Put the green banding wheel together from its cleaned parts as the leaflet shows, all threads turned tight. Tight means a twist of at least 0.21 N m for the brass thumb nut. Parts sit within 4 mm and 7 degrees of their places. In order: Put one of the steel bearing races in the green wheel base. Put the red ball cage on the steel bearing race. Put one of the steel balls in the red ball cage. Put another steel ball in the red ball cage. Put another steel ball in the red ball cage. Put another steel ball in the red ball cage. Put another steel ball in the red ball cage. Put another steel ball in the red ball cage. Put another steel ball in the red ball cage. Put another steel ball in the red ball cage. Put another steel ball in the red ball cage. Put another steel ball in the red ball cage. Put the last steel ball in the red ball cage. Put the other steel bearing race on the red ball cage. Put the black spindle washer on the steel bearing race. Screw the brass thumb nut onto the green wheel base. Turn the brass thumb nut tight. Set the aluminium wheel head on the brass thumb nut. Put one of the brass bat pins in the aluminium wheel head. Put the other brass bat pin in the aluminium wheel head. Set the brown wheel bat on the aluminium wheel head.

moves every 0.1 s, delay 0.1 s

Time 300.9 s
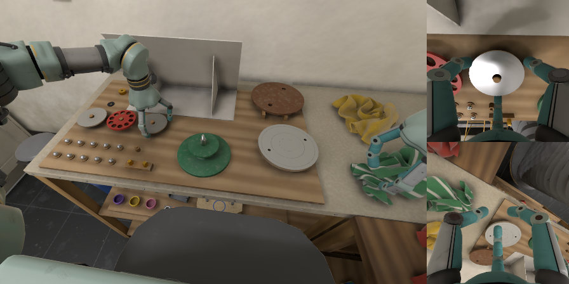C550 R583577295500600500401500513040t500472646i524514647m476514647e640539259 L446615368500600500592500539098t500558646i548472646m450471646e398542318 E508550

Lt500496500i499500500
L500499499t500496500i500499500
Lt500497500
Lt500497500
Lt500497500
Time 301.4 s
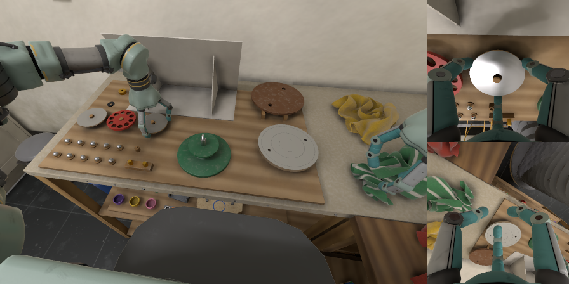C550 R583577295500600500401500513040t500472646i524514647m476514647e639539259 L446615368500600500592500539094t500552646i547472646m450471646e398542318 E508550

Lt500497500
Li496503500m504503500
Lt500495500i491506500m509506500
Lt500491500i486508499m514508500
L499494499
L499487499i488507499m512506500
L502472497m511505500
L509454494
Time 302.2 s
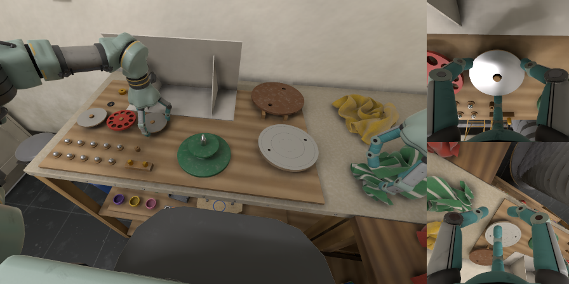C551 R583577295500600500401500513040t500472646i524514647m476514647e640539259 L446613368500600500592500539090t500551647i546474646m452473647e398541318 E508550

L522445485
R500498498 L538449475
L553464464
L562478460
L566487457
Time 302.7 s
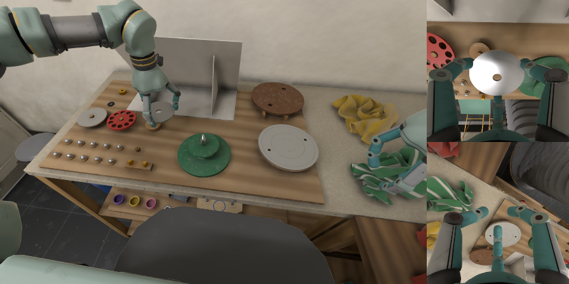C550 R583577295500600500401500513040t500472646i524514647m476514647e640539259 L459595360500600500592500539090t500551647i546474646m452472647e401531318 E508550

L566491457
L565493457
L562495459
L550501466
L531509478
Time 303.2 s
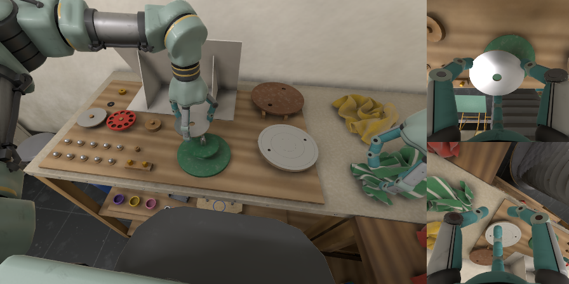C551 R583577295500600500401500513040t500472646i524514647m476514647e639539259 L489593341500600500592500539090t500551647i546474646m452472647e421528326 E508550

L513512490
L502509497
hold
hold
hold
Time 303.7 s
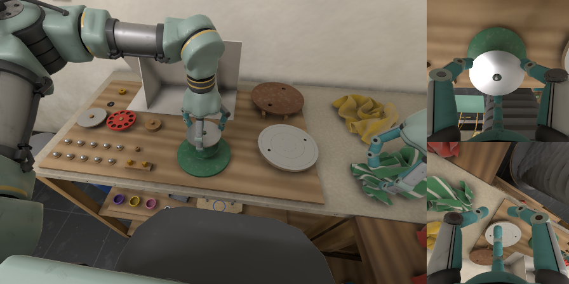C551 R583577295500600500401500513040t500472646i524514647m476514647e639539259 L493596339500600500592500539090t500551647i546474646m452472647e424530327 E508550

hold
hold
hold
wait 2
L498500496
L497503494
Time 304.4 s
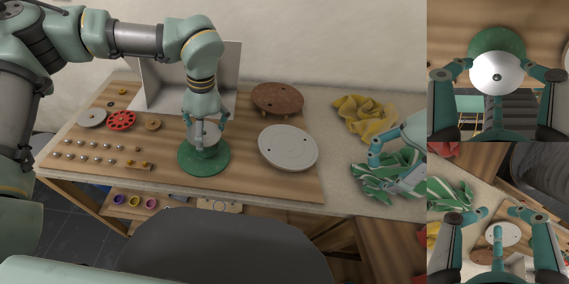C551 R583577295500600500401500513040t500472646i524514647m476514647e639539259 L493596339500600500592500539090t500551647i546474646m452472647e424530327 E508550

L497507493
L497511495i487507499m512505499
L498513497
L498514499
L499514499
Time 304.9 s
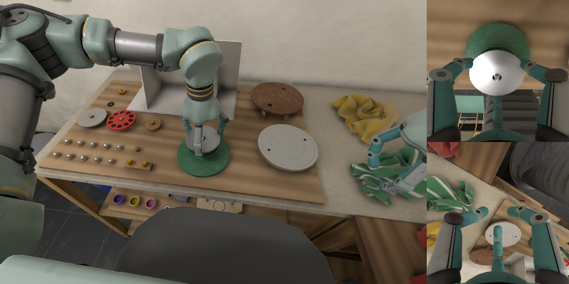C551 R583577295500600500401500513040t500472646i524514647m476514647e639539259 L492601338500600500592500539090t500551647i546474646m452472647e423533328 E508550

L499515498
L499513498
L499510498
L499506498
hold
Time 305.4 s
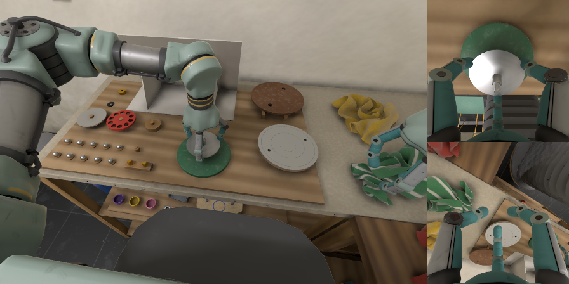C551 R583577295500600500401500513040t500472646i524514647m476514647e639539259 L492607337500600500592500539090t500551647i546474646m453472647e423537328 E508550

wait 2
Lt500493499i490504500m508504500
L498499499t500498500i497502500m503501500
L498497499t500501500i501500500m499500500
L498491499t500502500i502499500m498499500
L498477500t500503500i502498500m497498500
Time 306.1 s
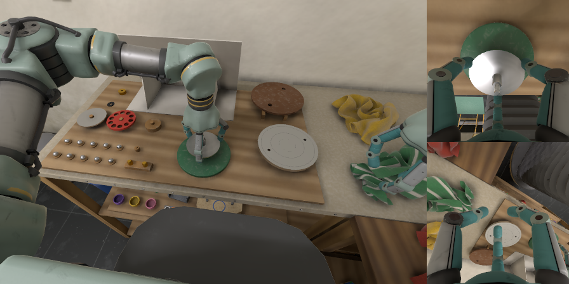C550 R583577295500600500401500513040t500472646i524514647m476514647e639539259 L492606337500600500592500539094t500553647i548473647m451472646e423537328 E508550

L493462502t500504500i503498500m497498500
L476459510t500511500i507495500m493496500
L455465519t500509500m495497500
L435480528
L426492533m499500500
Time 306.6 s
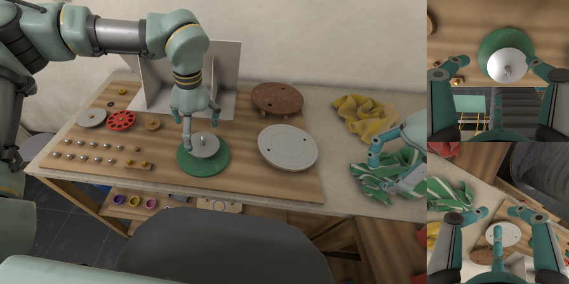C550 R583577295500600500401500513040t500472646i524514647m476514647e639539259 L483594342500600500592500539110t500563647i554469647m445468647e417529325 E508550

L422501534
L423503535
L423503534
L424503534501501501500
L423503534
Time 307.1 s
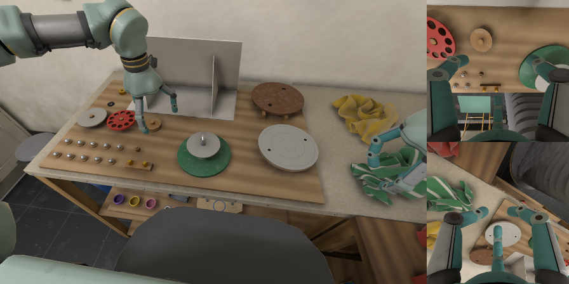C550 R583577295500600500401500513040t500472646i524514647m476514647e640539259 L448594358501600500592500539112t500564647i555468647m445468647e393530312 E508550

L424505533
L428512532
L436522528
L455532519
L475537510
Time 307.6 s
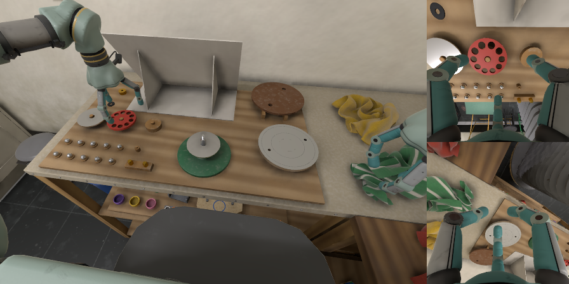C550 R583577295500600500401500513040t500472646i524514647m476514647e640539259 L419601371500600500592500538112t500564647i555468647m445468647e387535308 E508550

L492533503
L499526500
L501519499
L501516499
L500510498
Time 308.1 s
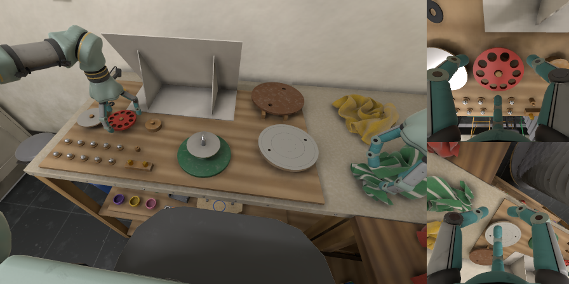C550 R583577295500600500401500513040t500472646i524514647m476514647e640539259 L417612372500600500592500538112t500564647i555468647m445468647e386540309 E508550

L500505499
hold
hold
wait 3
Lt500494500i496502500m504502500
hold
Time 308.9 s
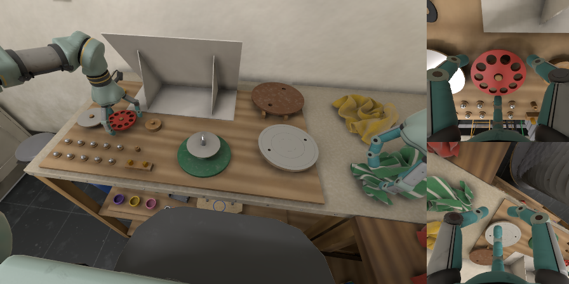C550 R583577295500600500401500513040t500472646i524514647m476514647e640539259 L417614372500600500592500538112t500564647i555468647m445468647e386542309 E508550

Li496503500m504502500
Li496503500m504503500
Li496503500m504503500
Lt500499500i495502500m505503500
Lt500498500i495502500m505502500
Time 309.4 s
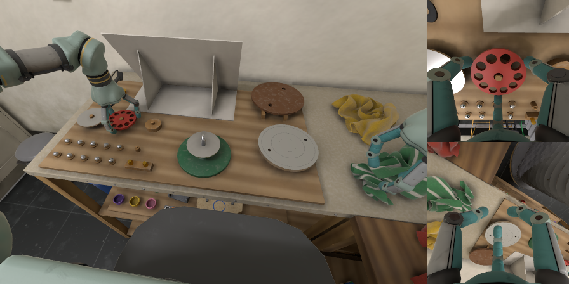C550 R583577295500600500401500513040t500472646i524514647m476514647e640539259 L417614372500600500592500538097t500558647i548473647m451472646e386542309 E508550

Lt500501500i499500500m501500500
Lt500497500i495503500m505503500
Lt500493500i491505500m510506500
Lt500490500i487507500m513507500
hold
L500494499i489506499
L500486499m512507499
L503472497
L509455495
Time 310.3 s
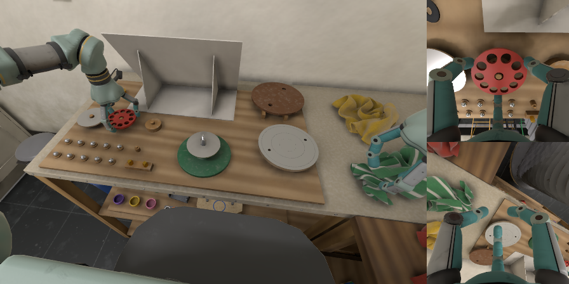C551 R583577295500600500401500513040t500472646i524514647m476514647e640539259 L417611371500600500592500538094t500557647i547474647m452473647e386540308 E508550

L524449488
L542454480
L558468473
L566481469
L570489468e523488515
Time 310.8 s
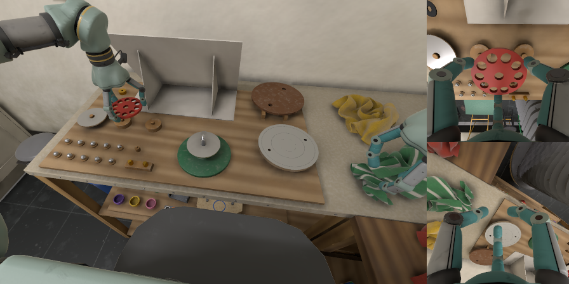C550 R583577295500600500401500513040t500472646i524514647m476514647e640539259 L431595365500600501592500538094t500557647i547474647m452473647e388532308 E508550

L571494467e528492519
L571495467e532493521
L571495466
L570495466
L571494466
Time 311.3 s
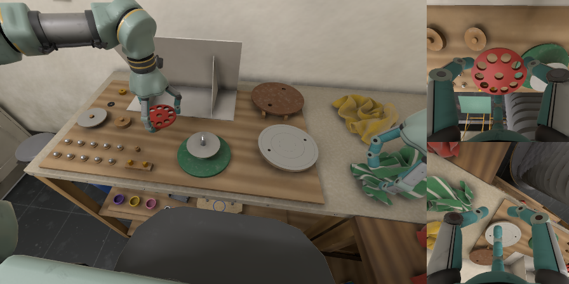C550 R583577295500600500401500513040t500472646i524514647m476514647e639539259 L464593351499600501592501538094t500557647i547474647m452473647e402528318 E508550

L569494467
L566495469
L553500474
L535508482i490507499m511508499
L516511491
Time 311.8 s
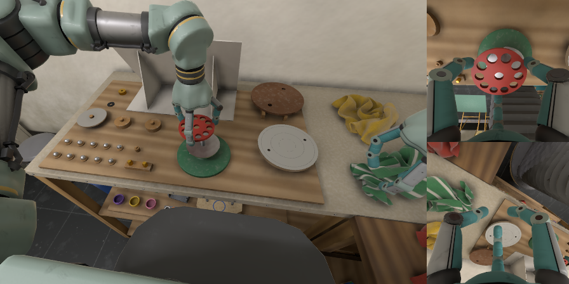C550 R583577295500600500401500513040t500472646i524514647m476514647e639539259 L490592339499600501592501538094t500557647i547474647m452473647e421527326 E508550

hold
L499503499
L499499499500500499500
hold
hold
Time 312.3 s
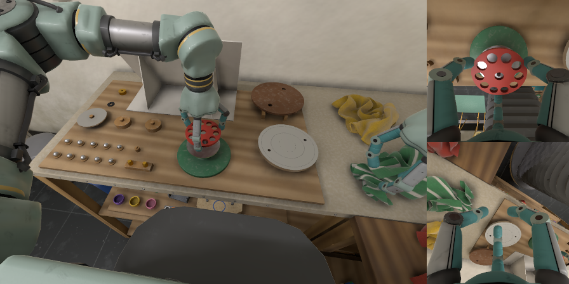C550 R583577295500600500401500513040t500472646i524514647m476514647e639539259 L492595338500600500592500538094t500557647i547474647m452474647e423529327 E508550

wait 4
L498499499
hold
hold
L497503497
L496506495
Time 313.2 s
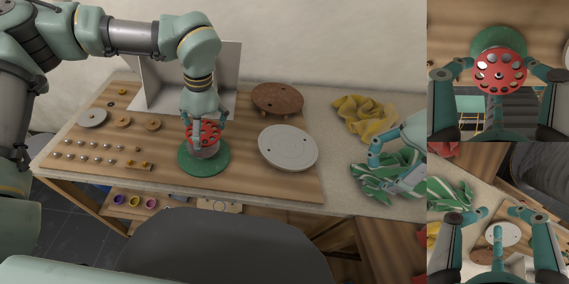C550 R583577295500600500401500513040t500472646i524514647m476514647e639539259 L492595338500600500592500538094t500557647i547474647m452474647e422529327 E508550

L497512495
L498514497
L499517498
L499517499
L499516499
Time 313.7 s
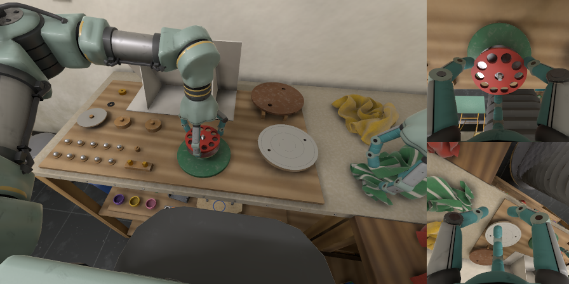C550 R583577295500600500401500513040t500472646i524514647m476514647e639539259 L491601337500600500592500538094t500557647i547474647m452474647e422533327 E508550

L499513499
L499508499
hold
hold
hold
L498499499t500495500i495503500m505504500
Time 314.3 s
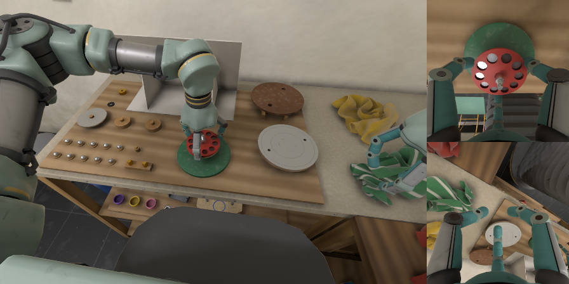C550 R583577295500600500401500513040t500472646i524514647m476514647e639539259 L491605337500600500592500538095t500558647i547474647m452474647e422536328 E508550

Lt500499500i500500501m500500501
L498497499t500502500i501499500m499499500
L499495499t500503500i502499500m498499500
L499488499t500504500i503498500m497498500
L499481499i505497500m496497500
L499478499t500501500i504497500m497498500
L499480499t500499500m499498500
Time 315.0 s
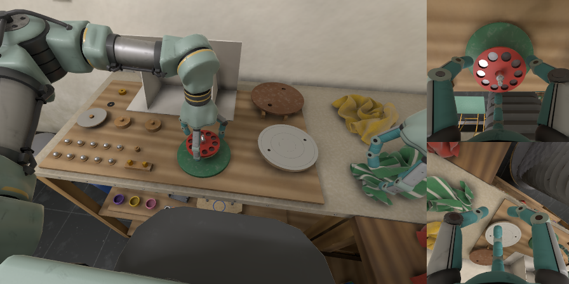C551 R583577295500600500401500513040t500472646i524514647m476514647e639539259 L491601337500600500592500538105t500562647i551472647m448471647e422533327 E508550

L499487499
hold
Li500499500
hold
hold
L499490499t500491500i493504500m506504500
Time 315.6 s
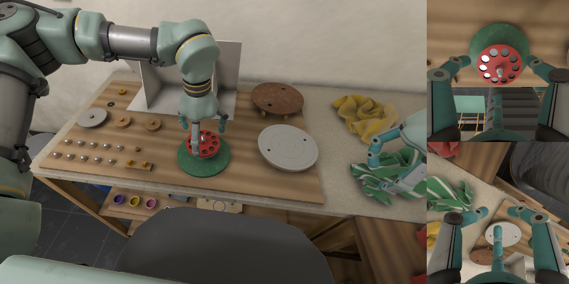C550 R583577295500600500401500513040t500472646i524514647m476514647e639539259 L491597337500600500592500538106t500561647i552470647m447470647e421531327 E508550

L497483499t500488500i490506500m510505500
L489482500500504500500t500489500i490506500m510505500
L478489501500508500500t500494500i490506500m510505500
L469497502500511500500t500497500i490506500m510506500
L465502502500513500500t500496500i490506500m510506500
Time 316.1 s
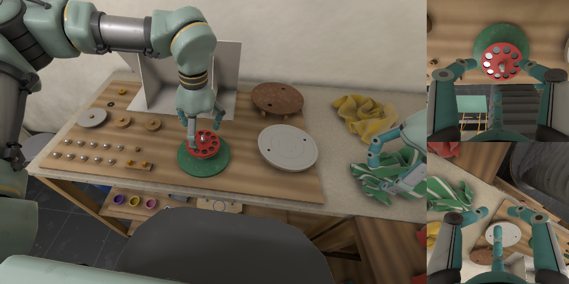C550 R583577295500600500401500513040t500472646i524514647m476514647e639539259 L487593338500600500594500533079t500549647i540477647m459476647e416528324 E508550

L464504502500513500500t500489500i489506500m510506500
L464505502500514500500t500488500i489506500m511507500
L464505502500513500500t500488500i489506500m511507500
L464505502500513500500t500487500i489507500m511507500
L464505502500513500500t500487500i495503500
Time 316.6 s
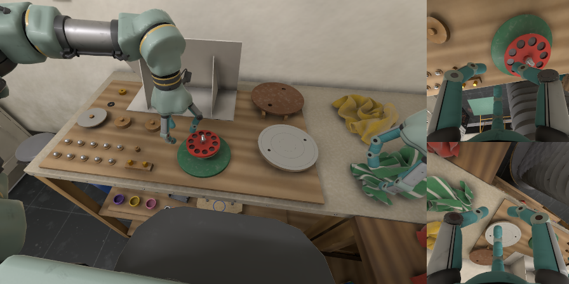C550 R583577295500600500401500513040t500472646i524514647m476514647e639539259 L474594339500600500599500516049t500536647i526485647m473485647e406528320 E508550

L464505502500513500500t500487499i495503499m506503499
L464505502500514501500t500497499i495503498m504502498
L464505502500513501500t500496498i490506497m509505497
L464505503500513501500t500499500i499501500m501501500
L464505502500513500500t500495499i497501499m504502499
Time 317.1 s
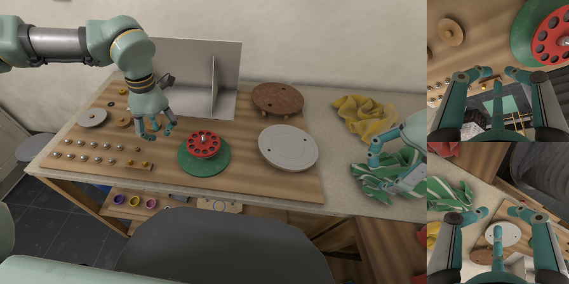C550 R583577295500600500401500513040t500472646i524514647m476514647e640539259 L459597340500600500600500496024t500522646i516491646m483490646e394530313 E508550

L465505502500514500500t500499501i503498501m498499501
L465505502500514500500t500499500i499501500m501501500
L465505503501513500500t500497499i495503498m505503498
L464505503500513500500t500500501i502499501m498499501
L464505502500513500500t500501501
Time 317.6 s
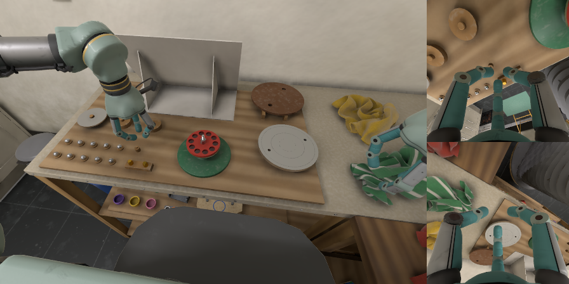C550 R583577295500600500401500513040t500472646i524514647m476514647e640539259 L444600341500600500597500477018t500519646i514492645m486492645e384532305 E508550

L465505502500513500500
L466506502501514500500
L467509502500514500500
L472516501500512501500
L478523501500508501500
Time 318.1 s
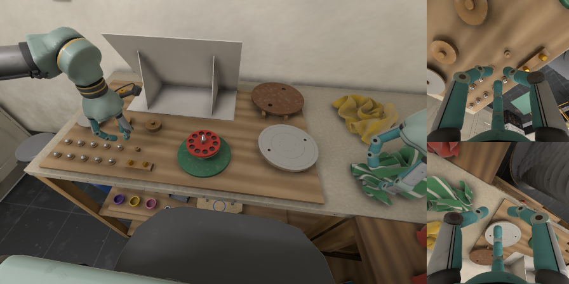C550 R583577295500600500401500513040t500472646i524514647m476514647e640539260 L428603343501600500590499456023t500519647i517490646m483491646e375535295 E508550

L487527500
L494527500
L498524499
L500519499
L500511499
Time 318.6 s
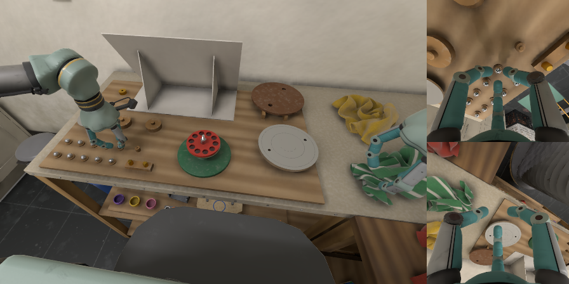C550 R583577295500600500401500513040t500472646i524514647m476514647e640539259 L423615343500600500588500452023t500519647i517490646m483491646e374540295 E508550

hold
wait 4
L501499499
L502498499
hold
hold
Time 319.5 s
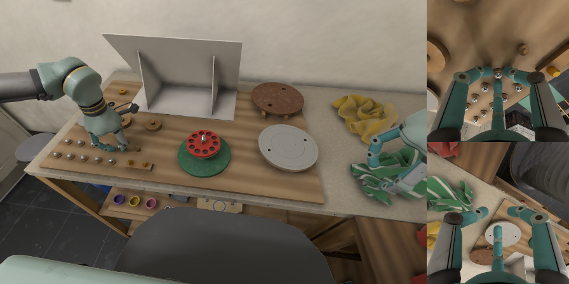C550 R583577295500600500401500513040t500472646i524514647m476514647e640539260 L423617343500600500588500452023t500519647i517490646m483491646e374541295 E508550

hold
L500499499
hold
Lt500495500i496502500m504502500
hold
Lt500495500i496502500m504502500
Lt500495500i496502500m504502500
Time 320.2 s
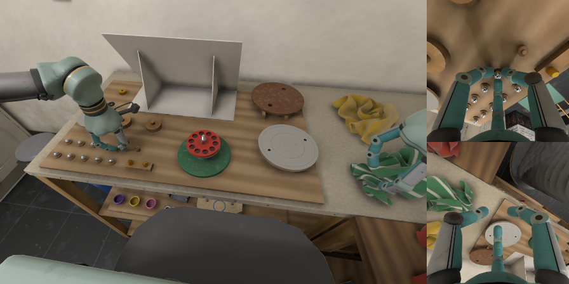C550 R583577295500600500401500513040t500472646i524514647m476514647e640539260 L424617343500600500588500452015t500515647i514492647m487492647e374541295 E508550

Lt500495500i496502500m504503500
Lt500499499i498501499m502501499
Lt500496497i494504496m506504496
Lt500493496i491506494m510506494
Lt500491496i489506494m511506494
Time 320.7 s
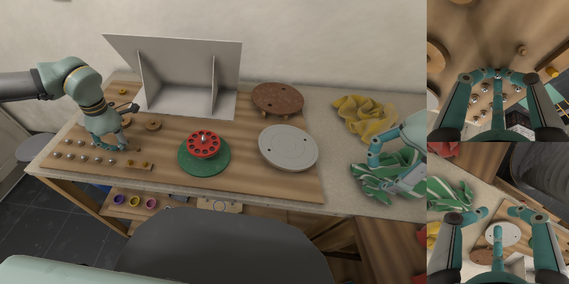C550 R583577295500600500401500513040t500472646i524514647m476514647e640539260 L423617343500600500588500452012t500513646i512493646m488493647e374541295 E508550

Lm511506494
L500493499
L500484499
L508471499e505484503
L523457499
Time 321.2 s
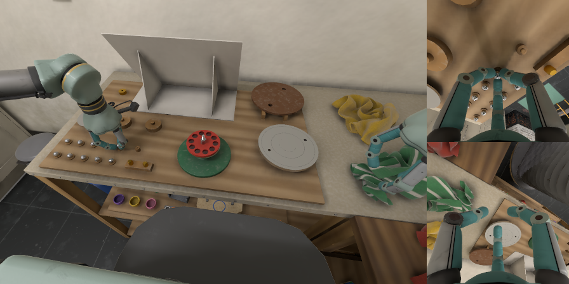C550 R583577295500600500401500513040t500472646i524514647m476514647e640539259 L423614343500600500588500452011t500512646i512493646m488493646e374540295 E508550

L543456501
L562465502
L575479502
L582487502
L583489502
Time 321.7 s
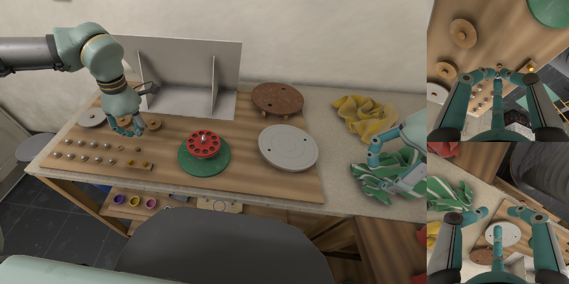C550 R583577295500600500401500513040t500472646i524514647m476514647e640539260 L445600344499600500588501452011t500512646i512493646m488493646e384531305 E508550

L583489502
L582489502
L581489502
L570495501
L550504501
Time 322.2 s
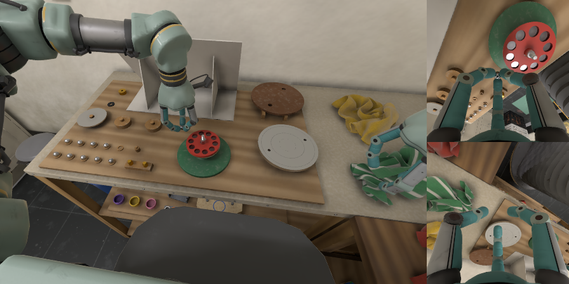C550 R583577295500600500401500513040t500472646i524514647m476514647e639539259 L483596346499600500588501452011t500512646i512493646m488493646e417527324 E508550

L528513500
L511516500
L502512499
L498507499
hold
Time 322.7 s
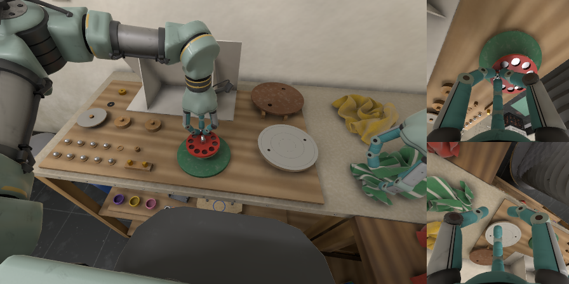C551 R583577295500600500401500513040t500472646i524514647m476514647e639539259 L491601346500600500588500452011t500512646i512493646m488493646e424530327 E508550

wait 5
L498499499
hold
hold
L498498499t500496498i495503497m506503497
L499497499t500501500i499500500m501500500
